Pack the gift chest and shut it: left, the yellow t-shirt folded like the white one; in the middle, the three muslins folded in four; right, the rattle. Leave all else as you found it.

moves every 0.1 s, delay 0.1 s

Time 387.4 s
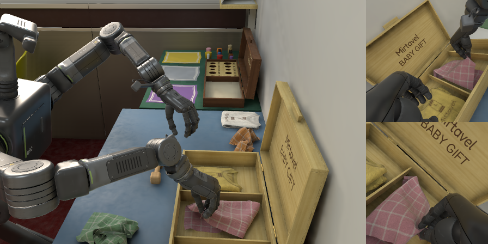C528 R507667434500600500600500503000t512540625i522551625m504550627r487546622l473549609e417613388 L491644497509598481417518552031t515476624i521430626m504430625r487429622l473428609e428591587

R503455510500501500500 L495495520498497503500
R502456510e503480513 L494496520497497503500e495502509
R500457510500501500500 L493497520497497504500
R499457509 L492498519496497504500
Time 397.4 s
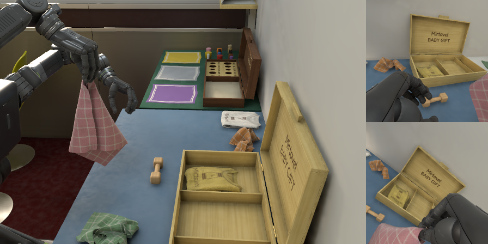C528 R429588478509600499599491491000t512540625i522551626m504550627r487546622l473549609e368568412 L437642536501569428401510509031t515476624i521430626m504430625r487429622l473428609e362618634

hold
hold
hold
hold
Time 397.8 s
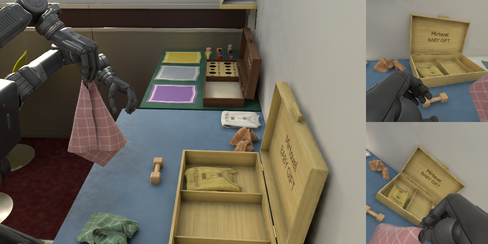C528 R429588478509600499599491491000t512540625i522551626m504550627r487546622l473549609e368568412 L437642536500569428401510509031t515476624i521430626m504430625r487429622l473428609e362618634

hold
hold
hold
hold
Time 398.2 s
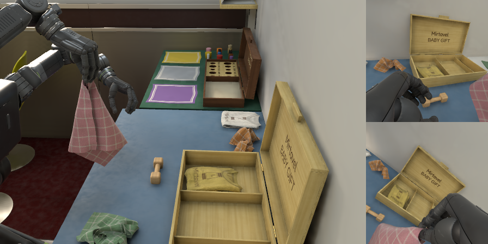C528 R429588478509600499599491491000t512540625i522551626m504550627r487546622l473549609e368568412 L437642536501569428401510509031t515476624i521430626m504430625r487429622l473428609e362618634

hold
hold
hold
hold
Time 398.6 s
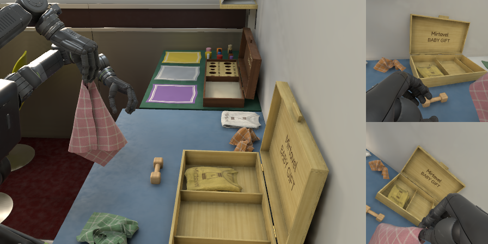C528 R429588478509600499599491491000t512540625i522551626m504550627r487546622l473549609e368568412 L437642536500569428401510509031t515476624i521430626m504430625r487429622l473428609e362618634

hold
hold
R498499500500499500500 L500499499500501500500t500503500i500497500m500497500r500497500l500497500
R498499501500497500500 L501499498499502501500t500509500i500491500m500491500r500492500l500491500
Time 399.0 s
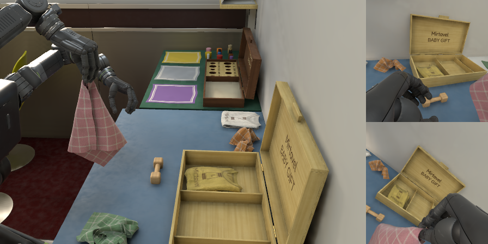C528 R429588478509600499599491491000t512540625i522551626m504550627r487546622l473549609e368568412 L437642536500569428401510509031t515476624i521430626m504430625r487429622l473428609e362618634

R498499502500495500500 L502499498499503501500t500514500i500486500m500486500r500488500l500488500
R498499503500493500500 L503500497498505502500r500489500
R498499505501492499500 L503500497498506502500
R497499506501490499500 L504500497497507502500l500497500
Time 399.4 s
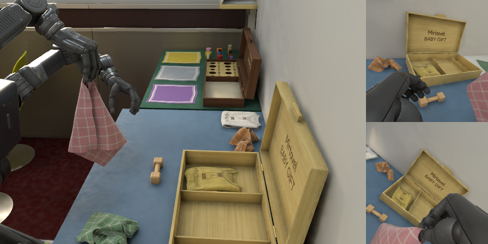C528 R429588479509600500600491500000t512540625i522551626m504550627r487546622l473549609e368569411 L438643536494567426401508515058t515490624i521417626m504416625r487416622l473415609e364617633

R497499505500490500500 L505500497497507503500
R497499506500490500500 L506500497497507503500
R497499506501490500500 L505500496497507503500
R497499506501489500500 L505500496496507502500
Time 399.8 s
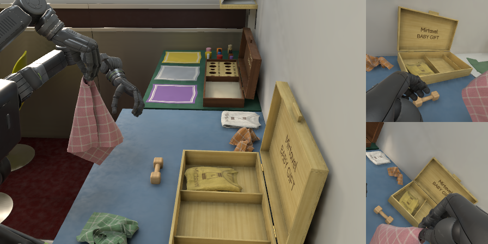C528 R428589482510600501599490514000t512540625i522551626m504550627r487546622l473549609e370571410 L440643535484564425403505524060t515491624i521416626m504416625r487415622l473413609e367618632

R497499505500489500500 L505500496497507502500
R497499506500489499500 L505500496497507503500
R497498506501490499500 L505500496497508503500
R497499506501490500500 L505500496497508503500
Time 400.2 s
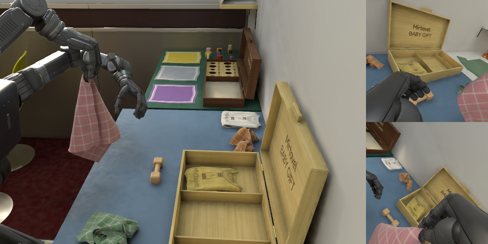C528 R427588485510599503595489529000t512540625i522551626m504550627r487546622l473549609e372573409 L443643533474559424406502534060t515491624i521416626m504416625r487415622l473413609e372619629

R497499506500490500500 L505500497497507502500
R497499506500489500500 L505500496496507502500
R497499506501489500500 L505500496496507503500
R498499506501490500500 L505500496497507503500
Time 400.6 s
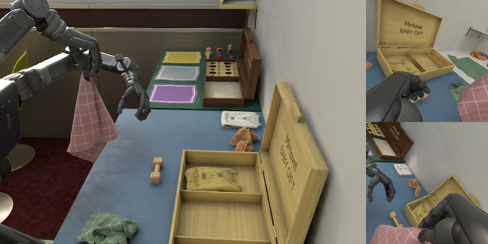C528 R427588489509599505588489545000t512539626i522551626m504550627r487546622l473549609e375576408 L445644532462553424411501546060t515491624i521416626m504416625r487415622l473413609e379622626

R498499506500490499500e503503500 L505500496497507503500
R497499506500489499500 L504500496497507503500
R497499506500490500500 L504500496497507503500
R497499506501490500500 L505501496497507502500e514511490
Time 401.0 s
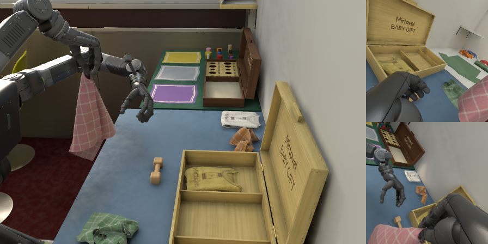C528 R426588491509599506582489557000t512539626i522551626m504551627r487546622l473549609e376577408 L447644531453549426416499554060t515491624i521416626m504416625r487415622l473413609e383623623

R497499506501490500500 L506500496497507502500e516513488
R497499506500489500500 L505501496497507503500e516511487
R497499507500489500500 L504500495497508503500e514509487
R497500506500490500500 L504500495497507503500e515510486
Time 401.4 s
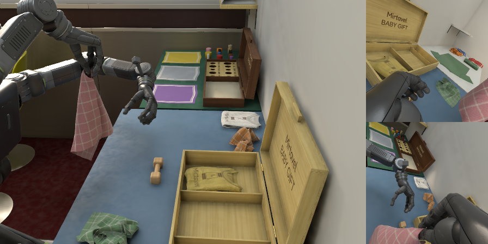C528 R425588495508599508571489570000t512539626i522551626m504551627r487546622l473549609e379580409 L449645530442543430423499563060t515491624i521416626m504416625r487415622l473413609e391628617

R497499506501490500500 L505500496496507503500e515510485
R497498506501490499500 L505500496496507502500e514510485
R497499506500489499500 L505500496497508502500e515510483
R497499506500489500500 L504500495497507503500e515510482
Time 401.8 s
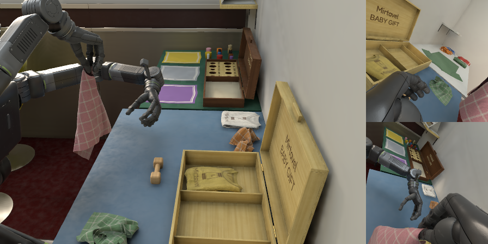C528 R425588498507599510561488578000t512539626i522551626m504551627r487546622l473549609e381582410 L451645529435537434429500570060t515491624i521416626m504416625r487415622l473413609e396631613

R498499505500491500500 L504500495497506503500e513509483
R498499504501493500500 L503500496498505502500e511508485
R498500503500494500500 L501500497499504501500e509508488
R498499501500496500500 L501499498499503501500
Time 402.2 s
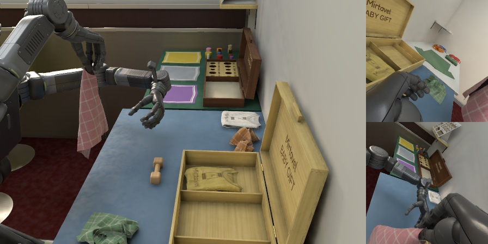C528 R424589500506599511551488585000t512539626i522551626m504551627r487546622l473549609e384584412 L453645528428533439435500576060t515491624i521416626m504416625r487415622l473413609e401635606

hold
R498499499
hold
hold
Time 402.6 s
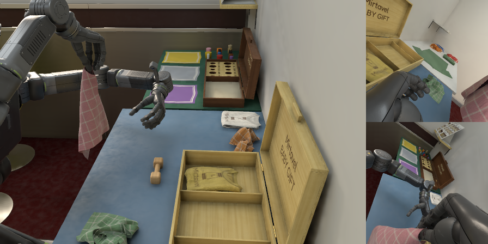C528 R424589501505599511549488587000t512539626i522551626m504551627r487546622l473549609e385584413 L453645527426531440437500578060t515491624i521416626m504416625r487415622l473413609e402636604

hold
hold
hold
L499498498
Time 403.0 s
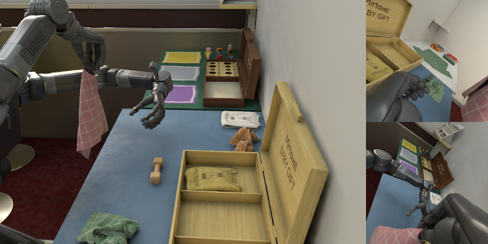C528 R424589501505599511549488587000t512539626i522551626m504551627r487546622l473549609e385584413 L453645527426531440437500577060t515491624i521416626m504416625r487415622l473413609e402636604

hold
hold
hold
L498499499
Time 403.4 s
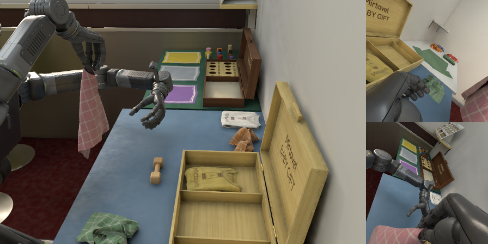C528 R424589501505599511549488587000t512539626i522551626m504551627r487546622l473549609e385584413 L453645527426532440437500577060t515491624i521416626m504416625r487415622l473413609e402636604

hold
hold
hold
hold
hold
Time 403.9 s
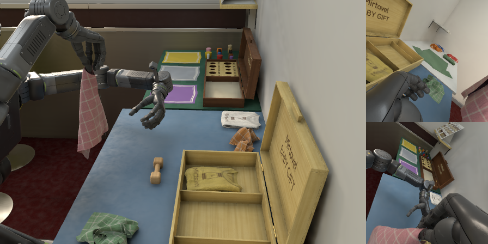C528 R424589501505599511549488587000t512539626i522551626m504551627r487546622l473549609e385584413 L453645527426532440437500577060t515491624i521416626m504416625r487415622l473413609e402636604

hold
hold
hold
hold
L498498497
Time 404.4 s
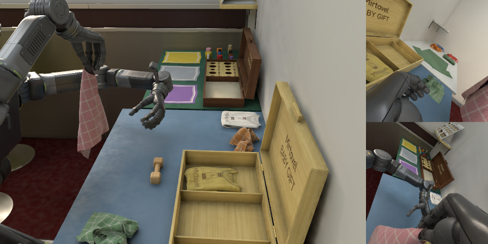C528 R424589501505599511549488587000t512539626i522551626m504551627r487546622l473549609e385584413 L453645527426532440437500577060t515491624i521416626m504416625r487415622l473413609e402636604

L497498495e500506499
L496497492499499500500e500508499
L495497490499498501500e499508500
L494496488499497501500e498508501
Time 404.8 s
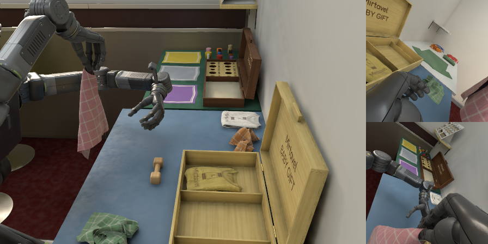C528 R424589501505599511549488587000t512539626i522551626m504551627r487546622l473549609e385584413 L453645525427531439436500577060t515491624i521416626m504416625r487415622l473413609e402638604

L493497486499497501500e498511501
L492496485499497501500e497512501
L492497486499497501500e497512501
L491497486499496501500e496512502
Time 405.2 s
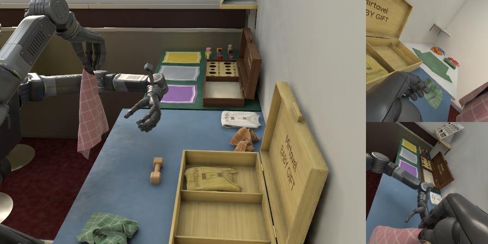C528 R424589501505599511549488587000t512539626i522551626m504551627r487546622l473549609e385584413 L450644519429529436433500574060t515491624i521416626m504416625r487415622l473413609e401642605

L491497486499496501500e496512501
L490496486499496501500e497509502
L490497487499497501500
R499499499 L490498487499496501500
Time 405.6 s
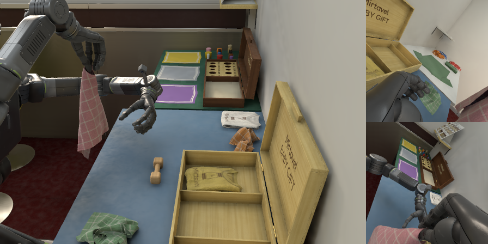C528 R424589501505599511549488587000t512539626i522551626m504551627r487546622l473549609e385584413 L446643513433527431429500570060t515491624i521416626m504416625r487415622l473413609e399647606

L491497487499496501500
L490498487499496501500
L489498487499496501500
L489498487499496501500
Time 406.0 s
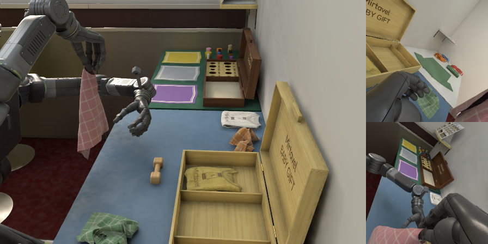C528 R424589501505599511549488587000t512539626i522551626m504551627r487546622l473549609e385584413 L443642508436525427425500566060t515491624i521416626m504416625r487415622l473413609e398648608

L490498488499496501500
L489499488499495501500
L488499488499495500500
L487498489499495500500
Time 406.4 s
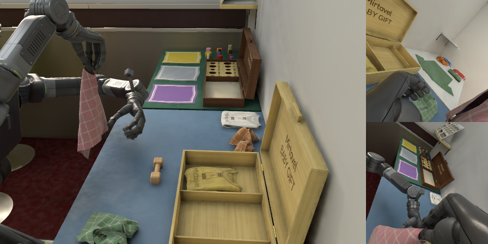C528 R424589501505599511549488587000t512539626i522551626m504551627r487546622l473549609e385584413 L439642502441523422420500561060t515491624i521416626m504416625r487415622l473413609e395648610

L488498489500495501500
L489499490500496501500
L491499491
L493499493500499500500
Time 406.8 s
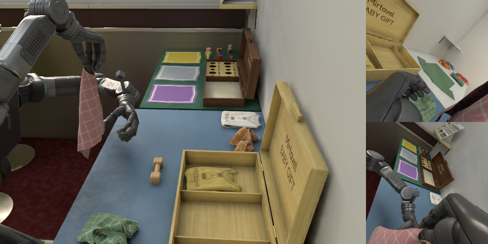C528 R424589501505599511549488587000t512539626i522551626m504551627r487546622l473549609e385584413 L435642498445522419417500556060t515491624i521416626m504416625r487415622l473413609e394647612

L495499495
hold
hold
hold
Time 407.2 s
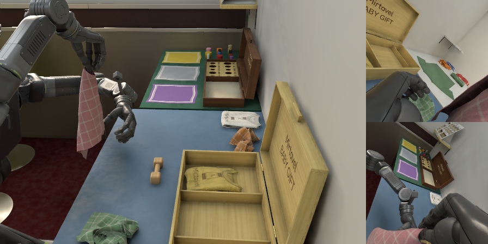C528 R424589501505599511549488587000t512539626i522551626m504551627r487546622l473549609e385584413 L434642497446522419417500556060t515491624i521416626m504416625r487415622l473413609e394647612

hold
hold
hold
hold
hold
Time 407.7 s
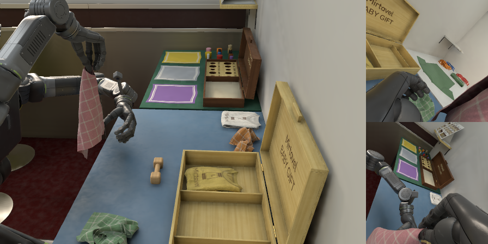C528 R424589501505599511549488587000t512539626i522551626m504551627r487546622l473549609e385584413 L434642497446522419417500556060t515491624i521416626m504416625r487415622l473413609e394647612

hold
hold
hold
hold
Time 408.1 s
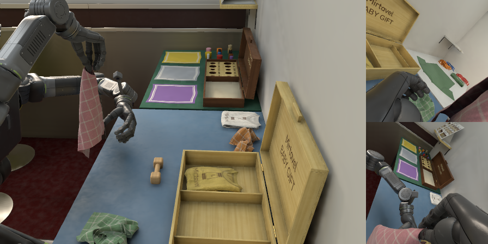C528 R424589501505599511549488587000t512539626i522551626m504551627r487546622l473549609e385584413 L434642497446522419417500556060t515491624i521416626m504416625r487415622l473413609e394647612

hold
hold
hold
hold
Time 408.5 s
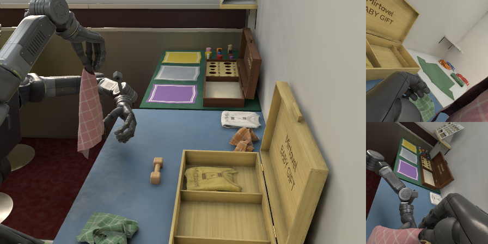C528 R424589501505599511549488587000t512539626i522551626m504551627r487546622l473549609e385584413 L434642497446522419417500556060t515491624i521416626m504416625r487415622l473413609e394647612

L498499498500499499500e500496500
L498498496
L499498494500498500500
L499499492500497500500
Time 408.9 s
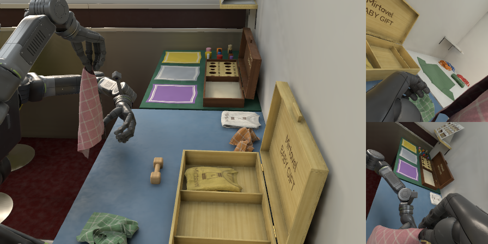C528 R424589501505599511549488587000t512539626i522551626m504551627r487546622l473549609e385584413 L434641496447522418416500554060t515491624i521416626m504416625r487415622l473413609e395646611

L499498491500497500500
L498498490500497500500
L498498490500497500500
L498498492500497500500
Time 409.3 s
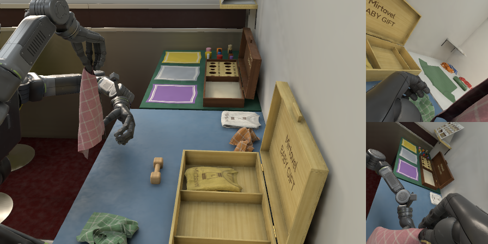C528 R424589501505599511549488587000t512539626i522551626m504551627r487546622l473549609e385584413 L434641493450522416414500551060t515491624i521416626m504416625r487415622l473413609e395644611

L499498494500498500500
L499498495500498499500
hold
hold
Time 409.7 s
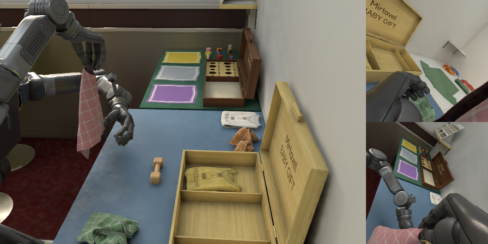C528 R424589501505599511549488587000t512539626i522551626m504551627r487546622l473549609e385584413 L434641490453522414412501548060t515491624i521416626m504416625r487415622l473413609e396642610

hold
hold
L497499501t500494500i500504500m500505500r500505500l500504500
L495499502
L493499502t500495500i500504500m500505500r500505500l500504500
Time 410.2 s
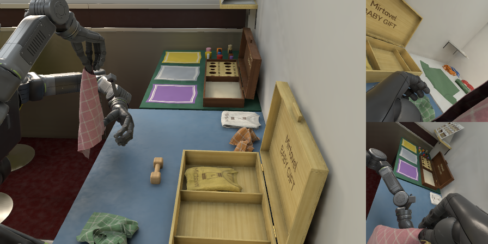C528 R424589501505599511549488587000t512539626i522551626m504551627r487546622l473549609e385584413 L433641491453522414412501548055t515488624i521418626m504418625r487417622l473416610e396642611

L493499502t500496500i500505500m500505500r500505500l500503500
L494499503t500496500i500505500m500505500r500505500l500504500
L494499503t500496500i500506500m500505500r500506500
L493499502t500496500i500506500m500505500r500506500l500503500
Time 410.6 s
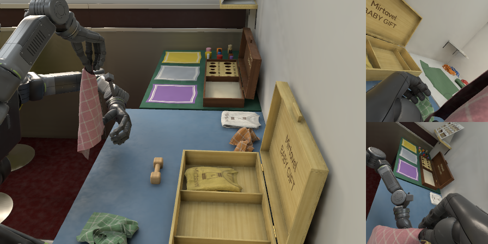C528 R424589501505599511549488587000t512539626i522551626m504551627r487546622l473549609e385584413 L431641492453522414412501548044t515483624i521424626m504425625r487424622l473420610e394642613

L493499502t500496500i500506500m500505500r500506499l500504500
L494499502t500496500i500506500m500505500r500506500
L494499502t500496500i500507500m500505500r500506500l500504500
L494499502t500496500i500507500m500505500r500505500l500504500
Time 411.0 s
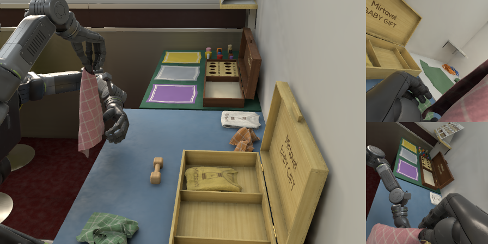C528 R424589501505599511549488587000t512539626i522551626m504551627r487546622l473549609e385584413 L429641493453522414412501548032t515478624i521432626m504431625r487432622l473424609e393642614

L494499502t500496500i500507500m500505500r500506500l500504500
Lt500495500i500507500m500505500r500506500l500504500
L497499500t500495500i500507499m500505500r500506500l500505500
Lt500495500i500507499m500505500r500506500l500505500
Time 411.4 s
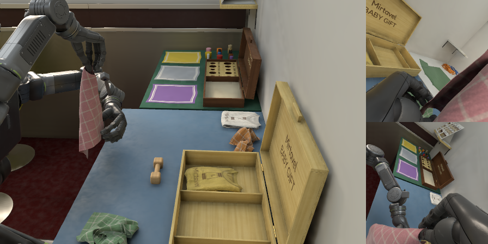C528 R424589501505599511549488587000t512539626i522551626m504551627r487546622l473549609e385584413 L427641494453522414412501548019t515473624i521441626m504437625r487439622l473430610e392641615

Lt500495500i500506500m500505500r500506500l500505500
Lt500495500i500504500m500505500r500506500l500505500
Lt500495500i500505500m500505500r500506500l500506500
Lt500495500i500505499m500505500r500506500l500506500
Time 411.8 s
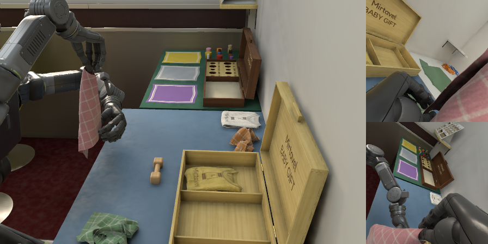C528 R424589501505599511549488587000t512539626i522551626m504551627r487546622l473549609e385584413 L427641494453522414412501548006t515467625i521448626m504444625r487446622l473437610e392641615

Lt500495500i500505499m500505500r500506499l500506500
Lt500495500m500505500l500506500
Lt500494500m500505500l500506500
Lt500492500m500504500l500506500
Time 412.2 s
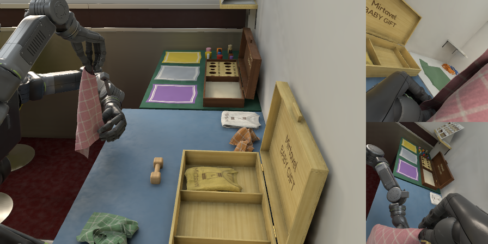C528 R424589501505599511549488587000t512539626i522551626m504551627r487546622l473549609e385584413 L427641494453522414412501548000t515463625i521450625m504450626r487453621l472445610e392641615

Lt500491499l500505499
Lt501490496i499505498m500503498
Lt502478491i498512495m501507496
Lt504467484i497518492m501510495
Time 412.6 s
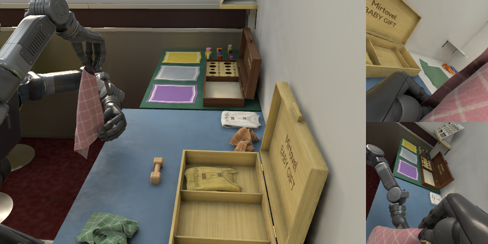C528 R424589501505599511549488587000t512539626i522551626m504551627r487546622l473549609e385584413 L427641494453522414412501548000t515461626i521450626m504452626r487453621l472451609e392641615

Lt505464482i498520491m501510495
hold
hold
hold
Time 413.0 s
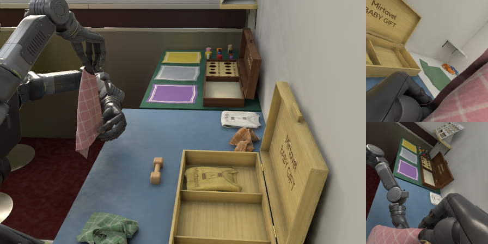C528 R424589501505599511549488587000t512539626i522551626m504551627r487546622l473549609e385584413 L427641494453522414412501548000t515459625i521451625m503454625r487453621l472451609e392641615

hold
hold
hold
hold
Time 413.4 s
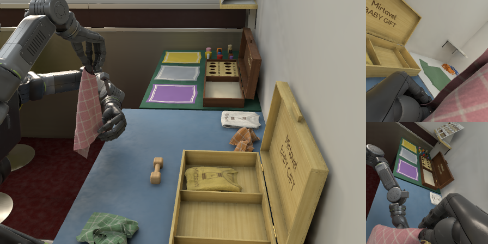C528 R424589501505599511549488587000t512539626i522551626m504551627r487546622l473549609e385584413 L427641494453522414412501548000t515458625i521450625m503454625r487453621l472451609e392641615

R498499498 L501499502502500500500
R498499496500501500500 L503498505503499499500
R497499494501502500500 L506497509505499497500
R496499493501503500500 L507496512506499496500
